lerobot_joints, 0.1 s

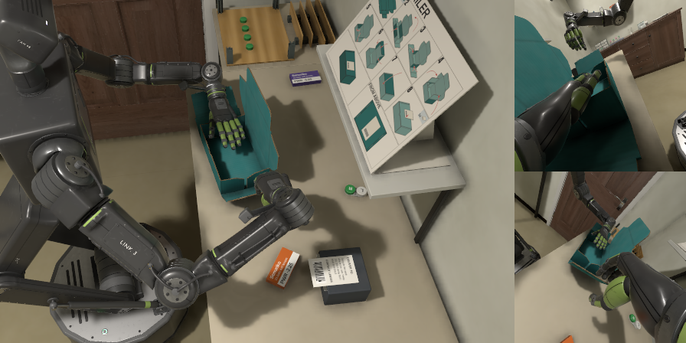R joints 44 46 -21 84 101 -97 -64, 470 -265 160, 0 20 -98, 3 98 20, 40, tips 15 19 125, 21 74 126, 4 74 125, -12 75 121, -27 77 109. L joints 32 27 -32 74 101 -78 -71, 447 83 9, -17 -46 -87, -9 89 -45, 30, tips 56 -104 74, 26 -143 97, 4 -153 102, -17 -145 97, -40 -123 85. Torso joints 396. Base. Camera 204 -891 1184, 22 56 -80, 94 -33 2
{"right_j1.pos": 43.8, "right_j2.pos": 46.0, "right_j3.pos": -21.4, "right_j4.pos": 84.0, "right_j5.pos": 100.8, "right_j6.pos": -96.5, "right_j7.pos": -63.7, "right_grip.pos": 42, "right_thumb_x.pos": 15.0, "right_thumb_y.pos": 19.2, "right_thumb_z.pos": 124.9, "right_index_x.pos": 20.8, "right_index_y.pos": 74.1, "right_index_z.pos": 125.6, "right_middle_x.pos": 4.1, "right_middle_y.pos": 74.2, "right_middle_z.pos": 125.4, "right_ring_x.pos": -12.1, "right_ring_y.pos": 75.4, "right_ring_z.pos": 121.4, "right_little_x.pos": -27.4, "right_little_y.pos": 77.2, "right_little_z.pos": 109.0, "left_j1.pos": 31.7, "left_j2.pos": 26.9, "left_j3.pos": -32.3, "left_j4.pos": 73.9, "left_j5.pos": 101.5, "left_j6.pos": -77.6, "left_j7.pos": -70.5, "left_grip.pos": 31, "left_thumb_x.pos": 56.2, "left_thumb_y.pos": -103.9, "left_thumb_z.pos": 74.2, "left_index_x.pos": 26.4, "left_index_y.pos": -143.5, "left_index_z.pos": 96.7, "left_middle_x.pos": 4.1, "left_middle_y.pos": -153.4, "left_middle_z.pos": 102.0, "left_ring_x.pos": -17.4, "left_ring_y.pos": -144.6, "left_ring_z.pos": 97.3, "left_little_x.pos": -39.6, "left_little_y.pos": -122.7, "left_little_z.pos": 85.1, "t1.pos": 396.5, "forward.pos": 0.0, "left.pos": 0.0, "turn_left.pos": 0.0}

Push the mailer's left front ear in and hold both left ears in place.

{"right_j1.pos": 43.7, "right_j2.pos": 46.3, "right_j3.pos": -21.2, "right_j4.pos": 83.5, "right_j5.pos": 101.0, "right_j6.pos": -96.8, "right_j7.pos": -64.3, "right_grip.pos": 42, "right_thumb_x.pos": 15.0, "right_thumb_y.pos": 19.0, "right_thumb_z.pos": 125.0, "right_index_x.pos": 21.1, "right_index_y.pos": 73.6, "right_index_z.pos": 125.4, "right_middle_x.pos": 4.1, "right_middle_y.pos": 74.7, "right_middle_z.pos": 125.4, "right_ring_x.pos": -12.2, "right_ring_y.pos": 75.3, "right_ring_z.pos": 121.4, "right_little_x.pos": -27.6, "right_little_y.pos": 77.2, "right_little_z.pos": 109.0, "left_j1.pos": 31.8, "left_j2.pos": 26.4, "left_j3.pos": -32.4, "left_j4.pos": 72.2, "left_j5.pos": 101.9, "left_j6.pos": -78.3, "left_j7.pos": -70.8, "left_grip.pos": 31, "left_thumb_x.pos": 55.8, "left_thumb_y.pos": -104.1, "left_thumb_z.pos": 74.2, "left_index_x.pos": 26.3, "left_index_y.pos": -143.6, "left_index_z.pos": 96.5, "left_middle_x.pos": 4.1, "left_middle_y.pos": -153.1, "left_middle_z.pos": 101.5, "left_ring_x.pos": -17.3, "left_ring_y.pos": -144.6, "left_ring_z.pos": 97.2, "left_little_x.pos": -39.6, "left_little_y.pos": -122.7, "left_little_z.pos": 85.1, "t1.pos": 396.3, "forward.pos": 0.0, "left.pos": 0.1, "turn_left.pos": 0.0}
